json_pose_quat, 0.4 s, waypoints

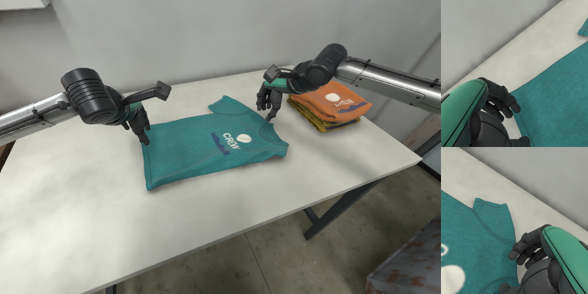R 623 -176 80, 2 11 -99, 97 22 5, 35, tips 15 22 124, 21 72 125, 4 72 125, -12 72 122, -28 74 109. L 547 165 79, 7 -6 -100, -97 -22 -5, 36, tips 15 -22 125, 21 -72 125, 4 -72 126, -12 -72 122, -28 -74 109. Base. Head -4 36. Camera 174 -6 425, 67 -6 -74, -7 -100 1
{"right": {"position": [0.623, -0.176, 0.080], "rotation": [0.026, -0.623, -0.780, -0.052], "gripper": 0.035, "thumb": [0.015, 0.022, 0.124], "index": [0.021, 0.072, 0.125], "middle": [0.004, 0.072, 0.125], "ring": [-0.012, 0.072, 0.122], "little": [-0.028, 0.074, 0.109]}, "left": {"position": [0.547, 0.165, 0.079], "rotation": [0.004, 0.781, -0.623, 0.046], "gripper": 0.036, "thumb": [0.015, -0.022, 0.125], "index": [0.021, -0.072, 0.125], "middle": [0.004, -0.072, 0.126], "ring": [-0.012, -0.072, 0.122], "little": [-0.028, -0.074, 0.109]}, "base": [0.000, 0.000, 0.000], "head": [-0.068, 0.630]}

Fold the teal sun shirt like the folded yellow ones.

{"right": {"position": [0.660, -0.158, 0.048], "rotation": [0.045, -0.628, -0.776, -0.036], "gripper": 0.036, "thumb": [0.015, 0.021, 0.125], "ring": [-0.013, 0.072, 0.122], "little": [-0.027, 0.074, 0.109]}, "left": {"position": [0.590, 0.167, 0.047], "rotation": [0.024, 0.778, -0.628, 0.027], "gripper": 0.037, "index": [0.021, -0.072, 0.126]}}
